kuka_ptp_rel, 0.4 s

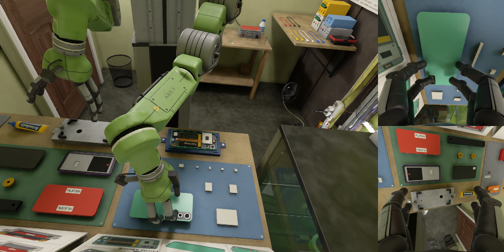R joints -1 -64 96 84 101 145 -145, 356 -277 201, 6 -33 -94, -19 -93 31, 126, tips 18 -74 147, 18 74 147, -18 74 147, -18 -74 147. L joints -31 37 12 42 25 -117 59, 571 -32 39, 6 24 -97, -98 19 -1, 55, tips 19 35 146, 18 -36 147, -18 -25 145, -18 25 145. Torso joints 772. Base. Camera 797 -47 550, -69 15 -71, 14 99 7

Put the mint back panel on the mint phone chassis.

R: PTP_REL {A1 0.05, A2 0.18, A3 -0.01, A4 -0.21, A5 0.04, A6 -0.03, A7 -0.02}
L: PTP_REL {A1 0.00, A2 -1.56, A3 1.20, A4 1.36, A5 0.83, A6 -1.52, A7 0.61}
L: GRIP(40.4)
L: SET_thumb({thumb_x 0.0, thumb_y 3.5, thumb_z 1.5})
L: SET_index({index_x 0.0, index_y -5.5, index_z 1.3})
L: SET_middle({middle_x 0.0, middle_y -4.1, middle_z 1.1})
L: SET_ring({ring_x 0.0, ring_y 6.1, ring_z 1.5})
